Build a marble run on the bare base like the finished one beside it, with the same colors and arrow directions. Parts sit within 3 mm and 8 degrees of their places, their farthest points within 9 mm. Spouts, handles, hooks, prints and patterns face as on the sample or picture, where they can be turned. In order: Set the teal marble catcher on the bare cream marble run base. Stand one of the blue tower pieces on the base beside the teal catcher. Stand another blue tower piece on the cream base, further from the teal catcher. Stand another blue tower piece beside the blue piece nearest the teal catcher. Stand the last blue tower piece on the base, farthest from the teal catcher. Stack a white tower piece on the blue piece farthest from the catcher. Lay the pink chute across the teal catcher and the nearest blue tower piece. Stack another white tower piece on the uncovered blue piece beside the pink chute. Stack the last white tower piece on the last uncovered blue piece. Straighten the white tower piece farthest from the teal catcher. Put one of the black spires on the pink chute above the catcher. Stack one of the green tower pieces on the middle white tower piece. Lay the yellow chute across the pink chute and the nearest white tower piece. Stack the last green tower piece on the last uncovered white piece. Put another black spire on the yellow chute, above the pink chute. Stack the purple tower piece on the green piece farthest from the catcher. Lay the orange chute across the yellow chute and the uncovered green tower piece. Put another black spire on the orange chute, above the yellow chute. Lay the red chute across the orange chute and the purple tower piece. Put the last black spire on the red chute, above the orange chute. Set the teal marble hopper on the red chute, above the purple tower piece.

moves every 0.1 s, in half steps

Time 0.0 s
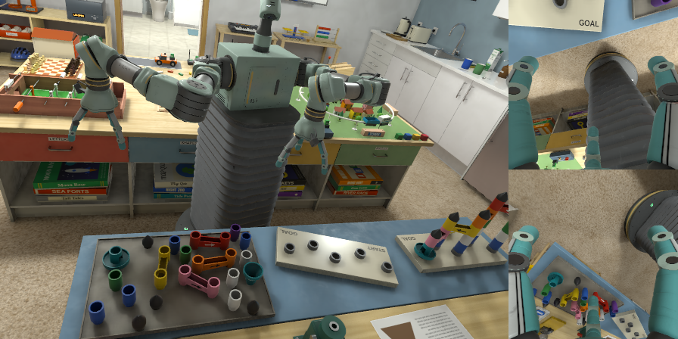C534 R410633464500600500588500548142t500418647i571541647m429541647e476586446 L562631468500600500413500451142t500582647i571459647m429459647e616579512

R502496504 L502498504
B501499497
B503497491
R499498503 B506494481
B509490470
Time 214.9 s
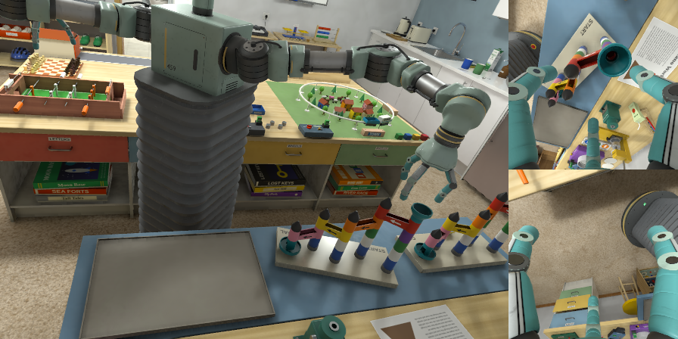C534 R324603567500600501586500449142t500418647i571541647m429541647e341557501 L629612422498600501593502462103t500560646i551470647m449470646e603551484

L402492521500500496500
L420496518
L447496513
L472498506
L488498503
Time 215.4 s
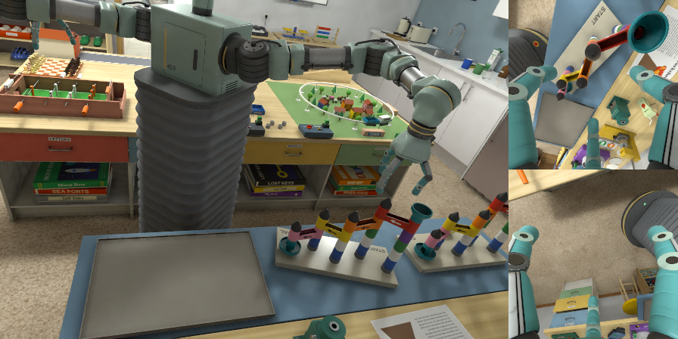C534 R324603567500600501586500449142t500418647i571541647m429541647e341558501 L615611424500600502593501462103t500560646i552470647m448470647e603549493

hold
hold
hold
hold
hold
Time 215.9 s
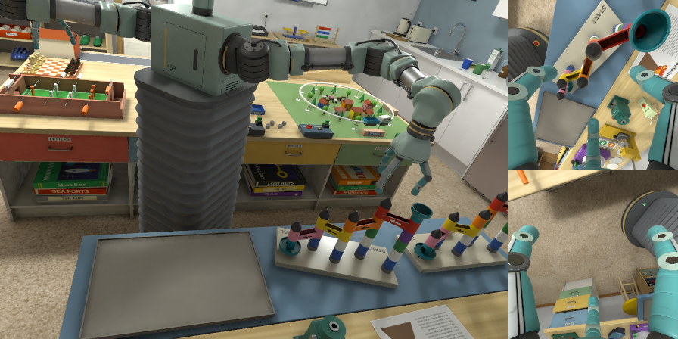C534 R324603567500600501586500449142t500418647i571541647m429541647e341557501 L615612424499600502593501462103t500560646i552470647m448470647e603549492

hold
hold
hold
hold
hold
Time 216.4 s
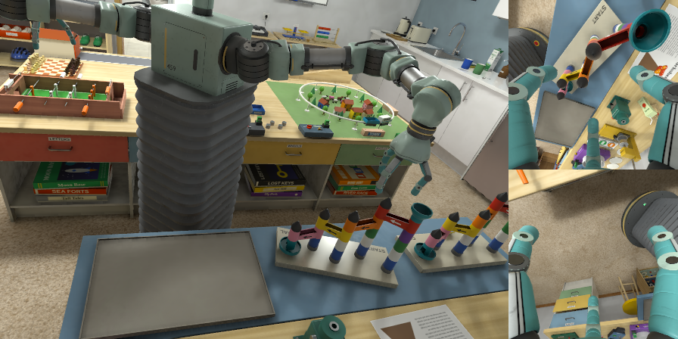C534 R324603567500600501586500449142t500418647i571541647m429541647e341557501 L615612424499600502593501462103t500560646i552470647m448470647e603549492

done
